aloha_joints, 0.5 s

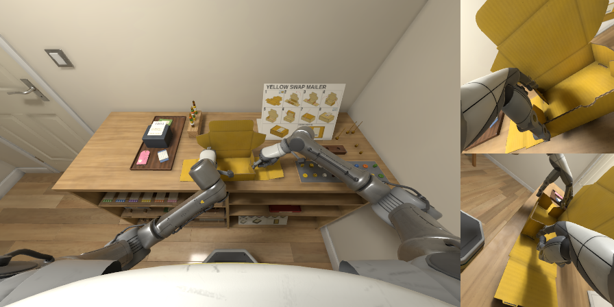R joints 28 45 -39 109 76 -68 -39, 538 -175 30, -1 0 -100, 8 100 0, 0, tips 27 85 102, 31 117 132, 6 44 71, -11 41 63. L joints 13 16 -50 119 -21 -90 59, 521 80 67, 19 2 -98, -98 -10 -19, 100, tips 9 7 133, 25 -108 136, 7 -111 133, -11 -103 131. Torso joints 836. Base. Head 0 52. Camera 127 -2 668, 62 0 -79, 0 -100 0
[0.235, 0.284, -0.876, 2.079, -0.366, -1.577, 1.022, 0.97, 0.009, 0.007, 0.133, 0.025, -0.108, 0.136, 0.007, -0.111, 0.133, -0.011, -0.103, 0.131, 0.487, 0.790, -0.678, 1.909, 1.323, -1.193, -0.676, 0.00, 0.027, 0.085, 0.102, 0.031, 0.117, 0.132, 0.006, 0.044, 0.071, -0.011, 0.041, 0.063, 0.836, 0.000, 0.000, 0.000, 0.000, 0.907]

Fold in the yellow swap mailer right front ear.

[0.238, 0.281, -0.864, 2.066, -0.328, -1.585, 1.015, 0.94, 0.009, 0.006, 0.134, 0.025, -0.108, 0.136, 0.007, -0.106, 0.135, -0.011, -0.104, 0.131, 0.438, 0.743, -0.720, 2.039, 1.186, -1.200, -0.535, 0.00, 0.027, 0.085, 0.102, 0.030, 0.119, 0.130, 0.006, 0.044, 0.069, -0.011, 0.041, 0.063, 0.835, 0.000, 0.000, 0.000, 0.000, 0.906]
